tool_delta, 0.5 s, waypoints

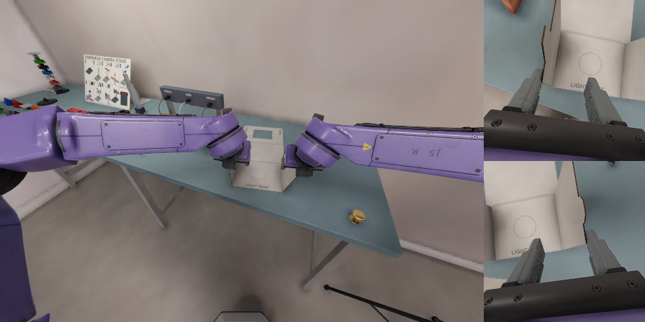R 161 345 362, 8 82 57, 99 0 -15, 60. L -18 345 389, 9 82 57, 99 0 -15, 60. Base. Head 0 42. Camera 479, 0 67 74, 100 0 0

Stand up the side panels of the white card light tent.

R500500500 L500483499500500500454 B500500500 E500499
